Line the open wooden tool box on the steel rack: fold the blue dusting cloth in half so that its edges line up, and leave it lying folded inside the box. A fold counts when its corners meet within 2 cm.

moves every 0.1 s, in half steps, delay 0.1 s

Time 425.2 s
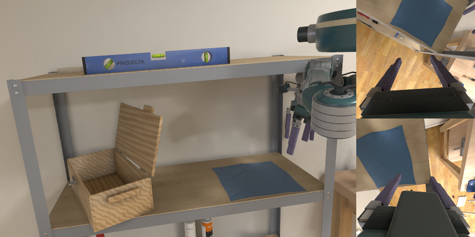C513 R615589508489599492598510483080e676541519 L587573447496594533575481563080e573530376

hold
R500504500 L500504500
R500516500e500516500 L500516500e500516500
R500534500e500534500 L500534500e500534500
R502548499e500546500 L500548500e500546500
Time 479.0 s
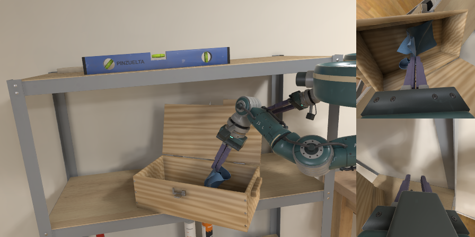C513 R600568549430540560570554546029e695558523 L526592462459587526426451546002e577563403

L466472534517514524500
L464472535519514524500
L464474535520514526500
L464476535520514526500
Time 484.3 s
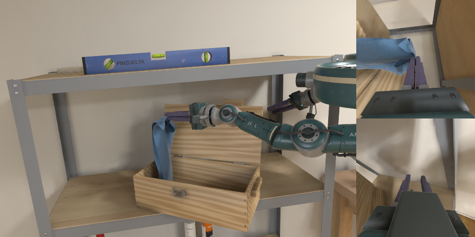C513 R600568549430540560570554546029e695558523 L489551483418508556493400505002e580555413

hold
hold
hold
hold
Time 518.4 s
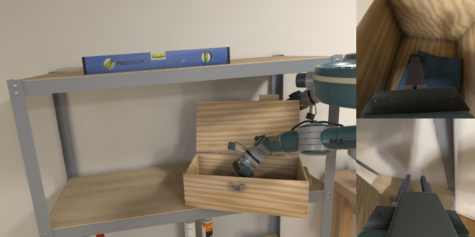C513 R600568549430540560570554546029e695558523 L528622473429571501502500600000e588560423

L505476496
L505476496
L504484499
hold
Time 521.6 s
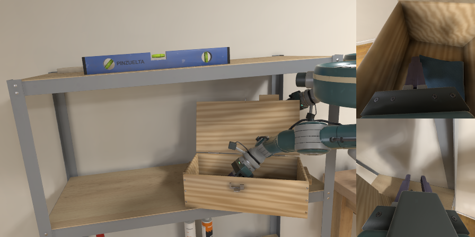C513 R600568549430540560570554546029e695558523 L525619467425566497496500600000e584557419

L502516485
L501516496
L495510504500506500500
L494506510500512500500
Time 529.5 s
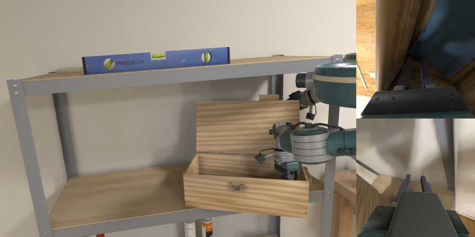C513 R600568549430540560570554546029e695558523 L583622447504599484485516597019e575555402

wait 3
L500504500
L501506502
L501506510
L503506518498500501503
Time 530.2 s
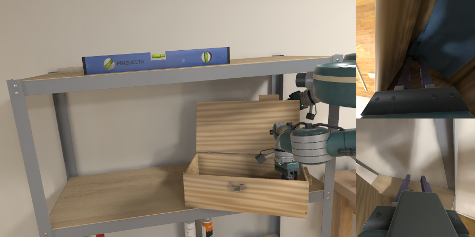C513 R600568549430540560570554546029e695558523 L583623447504599485485516598018e575555402

L506506521498500501503
L508506521499500498503
L508506521
L508506521
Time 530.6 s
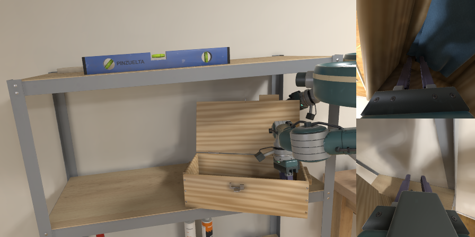C513 R600568549430540560570554546029e695558523 L583623451504599484485516597020e577556406

L506506515500500500500
L504506505500500500490
L502506499500500500490
L501504498500500500488
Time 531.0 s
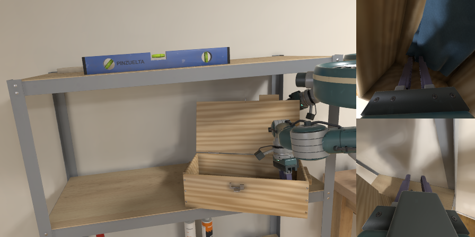C513 R600568549430540560570554546029e695558523 L584623454504599485485516598012e578556409

hold
hold
hold
L501504498
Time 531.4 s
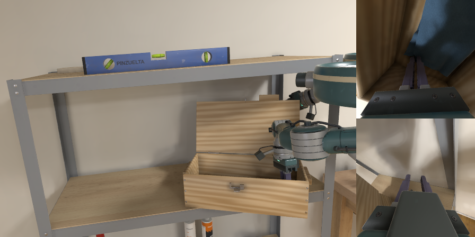C513 R600568549430540560570554546029e695558523 L584623454504599485485515598002e578556408

hold
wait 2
L502502499
L499492498e498488499
L498482499502500499500
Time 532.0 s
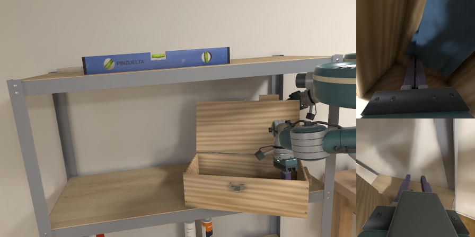C513 R600568549430540560570554546029e695558523 L584623454504599485485516598001e578556408

L493472498504500501500
L494470500
L493470498502500501500
L495474497502500501500
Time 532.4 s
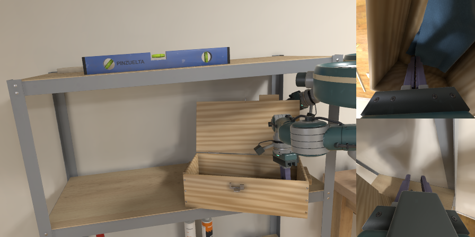C513 R600568549430540560570554546029e695558523 L583617454504599487485514598001e577552407

L498482499
hold
hold
hold
L495504489498500499500
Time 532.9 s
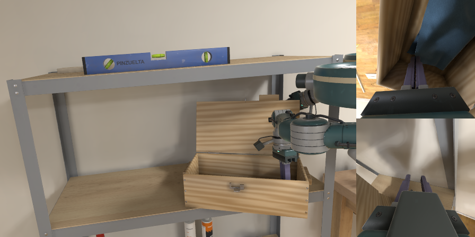C513 R600568549430540560570554546029e695558523 L583614454503599488485512598001e576551405

L492506477495500497500
L491510476
L493514481496500499500
L494518487
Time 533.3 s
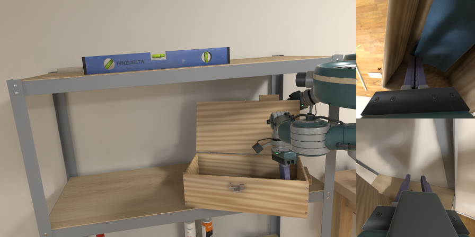C513 R600568549430540560570554546029e695558523 L581615450504599486485515598001e575551403

L498520492498500501500
L499522496
L499522496
L499514498
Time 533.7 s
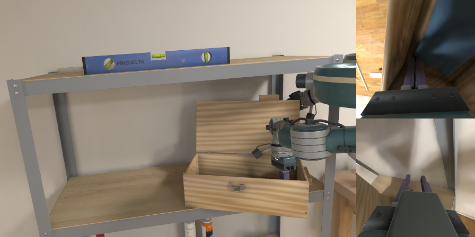C513 R600568549430540560570554546029e695558523 L581619448504599484485516597001e575553402

hold
hold
hold
hold
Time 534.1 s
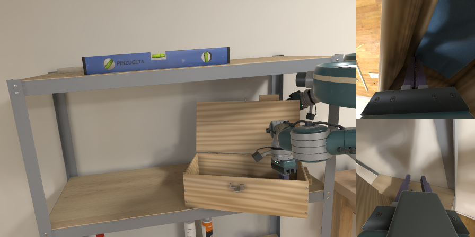C513 R600568549430540560570554546029e695558523 L580621448504599484485516598001e575554402

L500504500
L500506500500500500512
L500506500
hold
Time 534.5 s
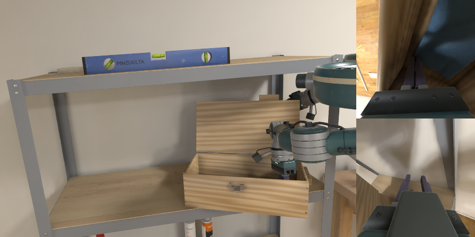C513 R600568549430540560570554546029e695558523 L580622448504599484485516598001e575555402

hold
hold
hold
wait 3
L503500495
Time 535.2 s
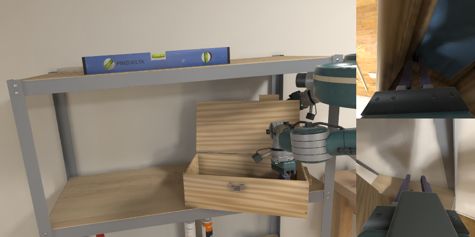C513 R600568549430540560570554546029e695558523 L580622448504599484485516598013e575555402

L504494493
L503474495500498500500
L499454502501492502503
L492454517507468509500
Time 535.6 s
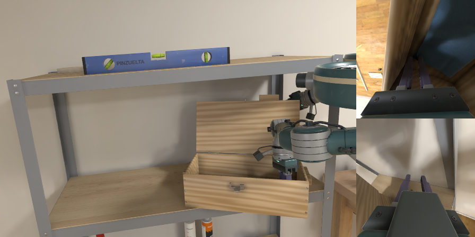C513 R600568549430540560570554546029e695558523 L581619447504599485484516597013e575554401

L485464529512444513505e499474502
L479476535515428517500
L477484536516424518507
L479490537516424520500
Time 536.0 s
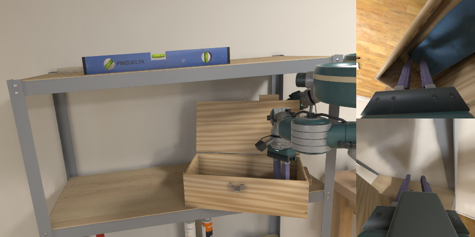C513 R600568549430540560570554546029e695558523 L578612453498600493445505583021e575549401

L479490537516424520500
L477488538517424518500
L479488535516428518500
L485492521510454512500
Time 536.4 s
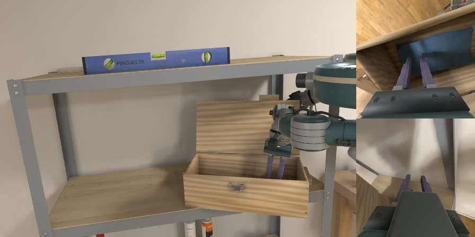C513 R600568549430540560570554546029e695558523 L573609461486599501410487542022e576548404

L496498507504482505503
hold
hold
L500500500
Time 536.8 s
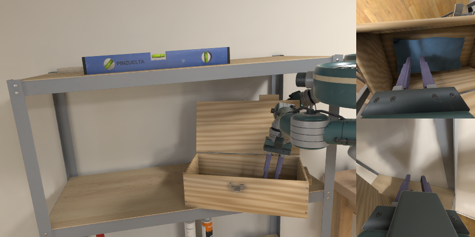C513 R600568549430540560570554546029e695558523 L572609463482598501406482528025e576548407

hold
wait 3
L510510491493490491475
L520522482487478485500
L525528478483472482500
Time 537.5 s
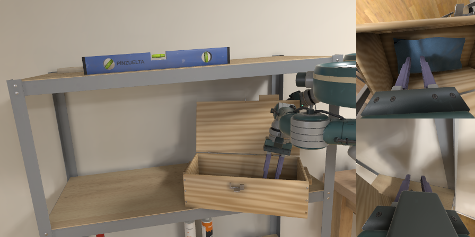C513 R600568549430540560570554546029e695558523 L573609462484599499405484526025e577548407

L525528476481472483500
L525526476483472482500
L523526477483474484500
L518526476486478487500
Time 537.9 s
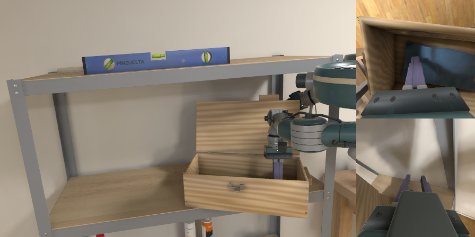C513 R600568549430540560570554546029e695558523 L578615457498599485400499507000e578552411

L516524475491486490500
L509520473
L506514476499498498500
L502512477e490498480
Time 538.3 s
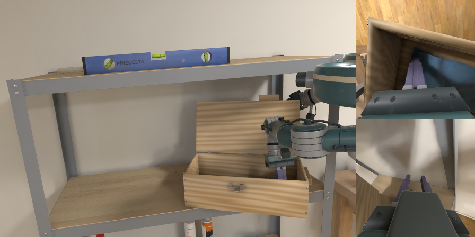C513 R600568549430540560570554546029e695558523 L581620452507597478400507496000e578556410

L501510481
L500506484
L501506483
L501508489
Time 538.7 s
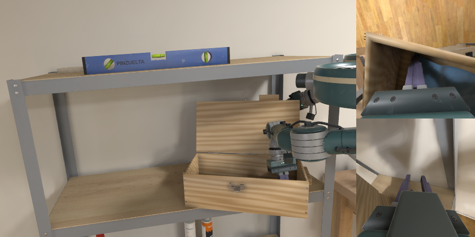C513 R600568549430540560570554546029e695558523 L581622448508597478400507496000e577556406

hold
L500504500
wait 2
L500502500
L500486500
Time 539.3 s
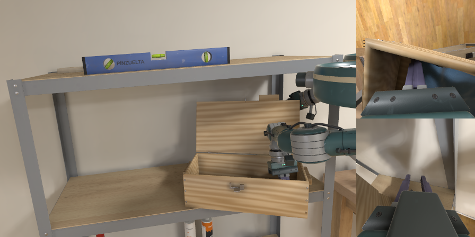C513 R600568549430540560570554546029e695558523 L581623446508597478400507496000e576556404

L499468502501502502500
L492460515504508505500
L487466529509516510500
L484474538514522513500
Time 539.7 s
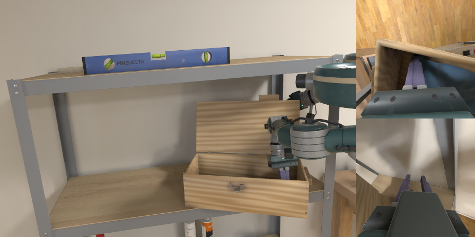C513 R600568549430540560570554546029e695558523 L580617448504598480400504500000e576553405

L480482539516526514500
L478486541517526516500
L480488541517526516500
L489492526511516509500
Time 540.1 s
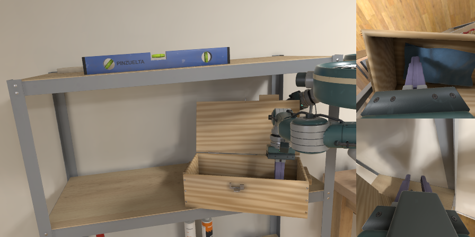C513 R600568549430540560570554546029e695558523 L576613457491599492402493517000e576550406

L496496509
hold
hold
hold
L515514486500502492500
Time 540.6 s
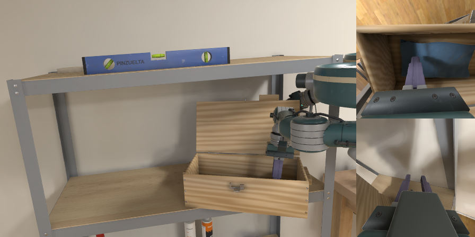C513 R600568549430540560570554546029e695558523 L575612459488599495403489522000e576550406

L527528472499504482500
L534534466499504475500
L533532468499502475500
L523526471500502484500
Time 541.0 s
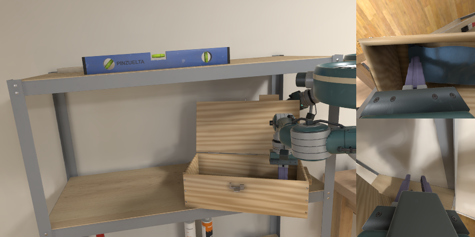C513 R600568549430540560570554546029e695558523 L581617454501600495403502524000e575553402

L513520473
L506514478499500498500
L503510481
L501508481
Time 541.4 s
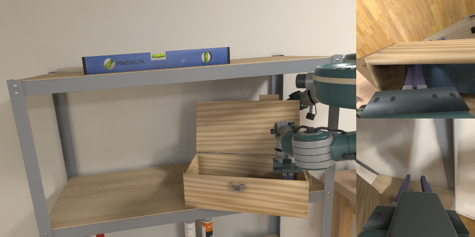C513 R600568549430540560570554546029e695558523 L583621448506600495403507525000e574556397

L500506484
L499508490
L499508496
hold
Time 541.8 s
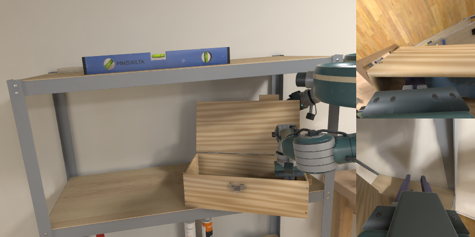C513 R600568549430540560570554546029e695558523 L583623446506600495403507524000e574557394

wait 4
L500500500
L500486500
L499472502
L493466512499500502500e499476513
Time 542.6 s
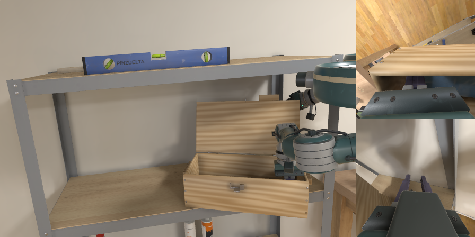C513 R600568549430540560570554546029e695558523 L583621446506600495403507524000e574557394

L488470522499498504500
L481478535500498508500
L476486542499498513500
L474490547500498515500
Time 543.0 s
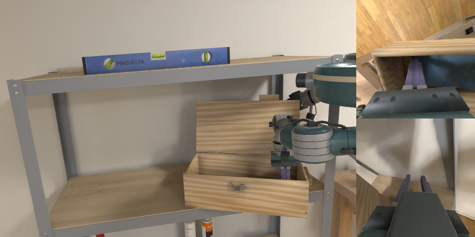C513 R600568549430540560570554546029e695558523 L580616451502600495403503523000e574553398

L476492542499496513500
L484494525
L494498510
hold
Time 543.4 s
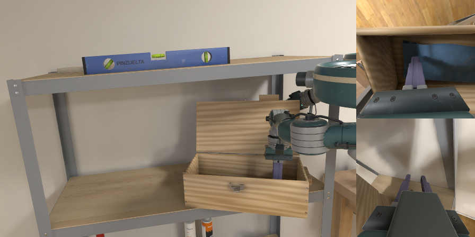C513 R600568549430540560570554546029e695558523 L576614458495600494402497521000e576551406

hold
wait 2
Le501514502
Le502528501
L500500500e506542498
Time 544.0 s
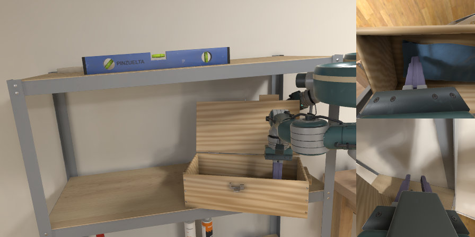C513 R600568549430540560570554546029e695558523 L576614458495600494402497522000e576552406

Le508542500
Le509540504
Le511538503
hold
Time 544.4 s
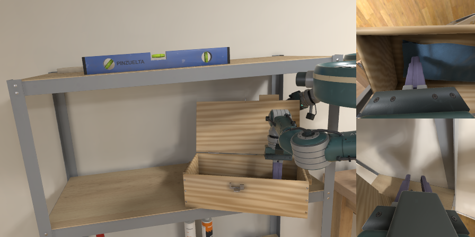C513 R600568549430540560570554546029e695558523 L576614458495600494402497522000e578560406

hold
hold
L513460509512504499520e489476489
L527422515524508497539e478452475
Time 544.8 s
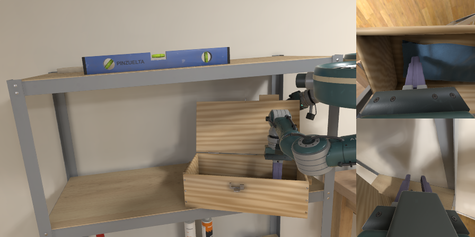C513 R600568549430540560570554546029e695558523 L576614458495600494402497522000e579563407

L535408515530510496500e479450469
L546416514527508492540e484452473
L560438512523506492540e491466482
L571462509518504489540e498490494
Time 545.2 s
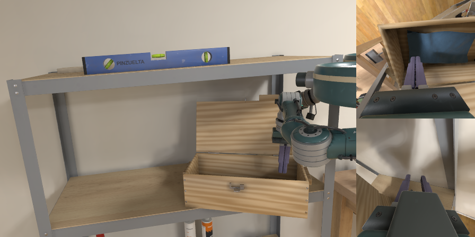C513 R600568549430540560570554546029e695559523 L583598461498599513404495527005e575554401

L579482507511504489533e501502502
L576494506507502490500e503506510
L550500501
hold
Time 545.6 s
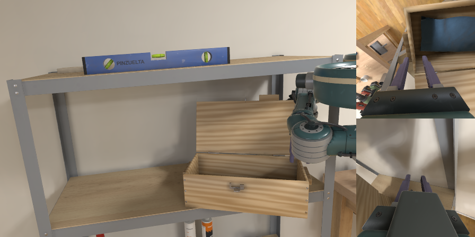C513 R600569549430540560570554546029e695559523 L598592462505597522404498528041e575553401

hold
hold
hold
L496504487488500503500
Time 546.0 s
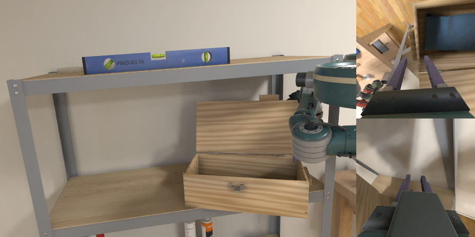C513 R600568549430540560570554546029e695558523 L601592462506597523404499528047e575553402

L492510473477500506500e504484515
L491512467471500508500e502470516
L489512468471500508500e502466516
L494506479481500505500e503480512
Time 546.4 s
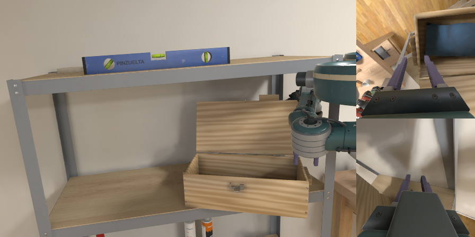C513 R600568549430540560570554546029e695558523 L599594458502600510404499528047e575550404

L498500492e501490504
L499502498
hold
hold
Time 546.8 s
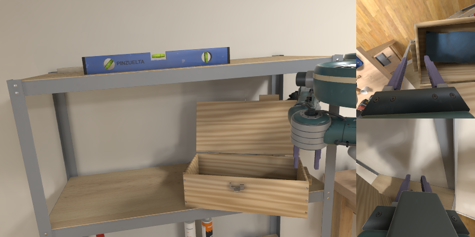C513 R600568549430540560570554546029e695558523 L598595455500600501404499529047e576547405

L504512513512500497500
L507524525521500494500
L509530531525500493500
L509528531527500492500
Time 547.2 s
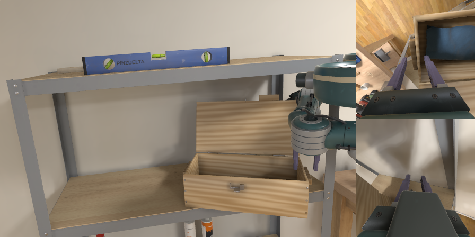C513 R600568549430540560570554546029e695558523 L599598459502599511404499528047e575549403

L509528531527502492500
L508526529525502493500
L507518519515500496500
hold
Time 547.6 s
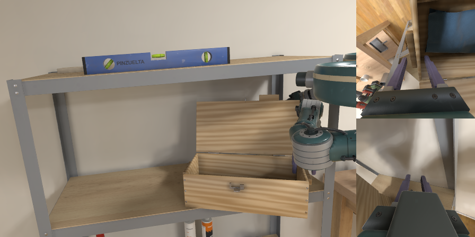C513 R600568549430540560570554546029e695558523 L601604465508596528404499529047e575556398

L500500500502500499500
L498500501500500500460
L500500500500500500460
L500500500500500500460
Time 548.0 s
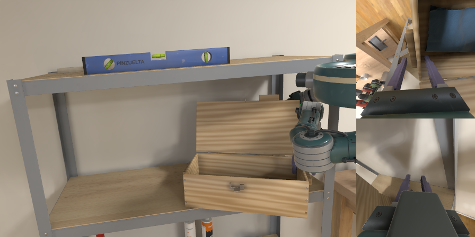C513 R600568549430540560570554546029e695558523 L601604465508595529404499529047e575557398

hold
L500500500500500500460
L500500500500500500467
hold
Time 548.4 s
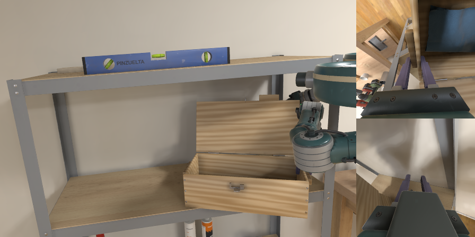C513 R600568549430540560570554546029e695558523 L601604465508595529404499529025e575557398

hold
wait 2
L484500496
L468500490500502500500
L446500486501504502500
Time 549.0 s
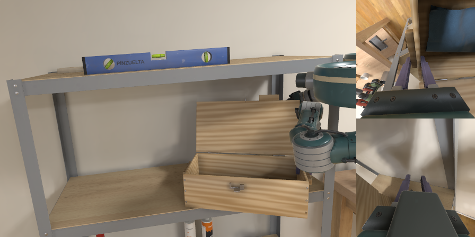C513 R601568549430540560570554546029e695558523 L601604465509595529404500529025e574557397

L438500486501504502500
L429500483501504502500
L422500480499502502500
L417500480499502502500
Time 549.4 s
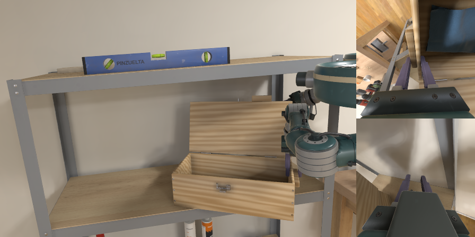C513 R601568549430540560570554546029e695558523 L590604462511595529406501534025e573557391

L418500481499500504500
L417498480499500504500
L417498480499500504500
L417498480499500504500
